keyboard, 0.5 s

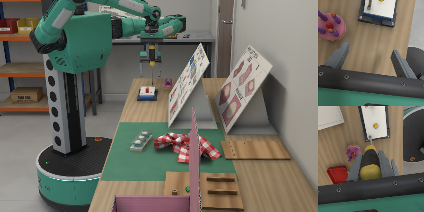R -38 394 1845, -1 100 0, -100 -1 3, 29. L -51 514 1947, -2 87 -50, -100 0 3, 85. Base. Camera 582, 0 34 94, 100 1 0

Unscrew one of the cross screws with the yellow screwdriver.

R> w1 e34 x28
